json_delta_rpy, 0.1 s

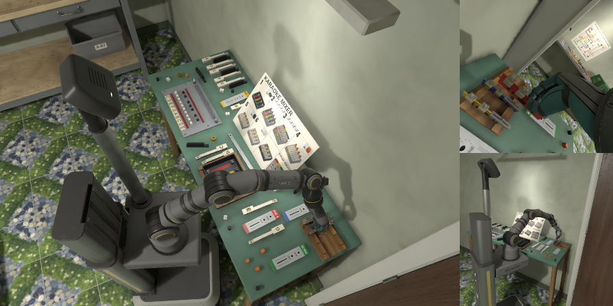R 613 -1 117, 0 1 -100, 37 -93 -1, 5, tips 13 31 104, 20 49 105, 4 48 105. Base. Camera 260 -355 1247, 4 51 -86, 100 -5 1

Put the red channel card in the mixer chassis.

{"arm": {"position": {"x": -19.4, "y": 15.5, "z": 0.0}, "grip": 0.00}}
